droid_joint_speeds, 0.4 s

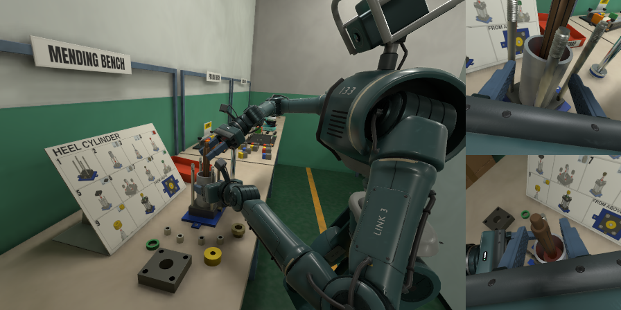R joints 82 35 -92 118 -143 48 57, 490 29 218, 59 59 -55, 71 -71 1, 46. L joints 14 37 -41 116 -151 24 8, 473 46 116, 68 -69 -26, -71 -70 0, 76. Torso joints 408. Base. Camera 255 674 430, 22 -93 -30, -97 -24 5

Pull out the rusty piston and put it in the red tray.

[0.00, 0.00, 0.00, 0.00, 0.00, 0.00, 0.00, 0.58, 0.01, -0.03, 0.00, -0.02, 0.02, 0.01, -0.03, 0.30, 0.001, 0.000, 0.000, 0.000]
